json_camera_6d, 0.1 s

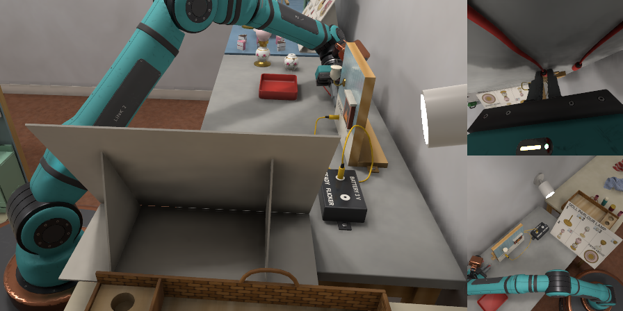R 318 -158 1168, 6 93 -37, 100 -4 6, 11. Camera 515, 0 -84 -54
{"arm": {"position": [0.318, -0.158, 1.168], "rotation": [-0.044, 0.369, 0.928, 0.997, -0.038, 0.063], "gripper": 0.011}}

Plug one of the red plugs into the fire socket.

{"arm": {"position": [0.318, -0.162, 1.165], "rotation": [-0.044, 0.370, 0.928, 0.997, -0.039, 0.063], "gripper": 0.000}}
